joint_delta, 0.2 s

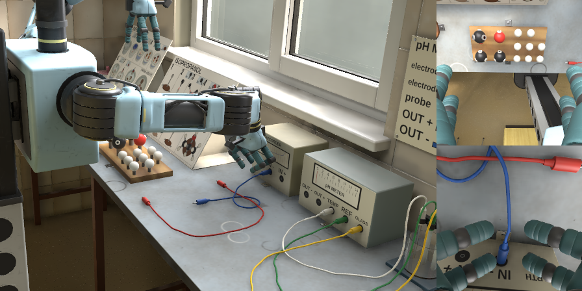R joints 86 14 -98 67 -97 73 133, 586 -47 58, 17 3 -98, -19 98 0, 25, tips 19 -20 109, 19 21 109, -19 20 109, -19 -21 109. L joints 143 59 -106 105 -56 111 -41, 380 266 377, 0 0 -100, 0 -100 0, 112, tips 19 66 131, 19 -66 131, -19 -66 131, -19 66 131. Torso joints 631. Base. Camera -249 -1173 663, 50 79 -36, 85 -52 5

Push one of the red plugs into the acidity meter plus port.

R504524513542539523272500t500500500i500500500m500500500r500500500 B500500500
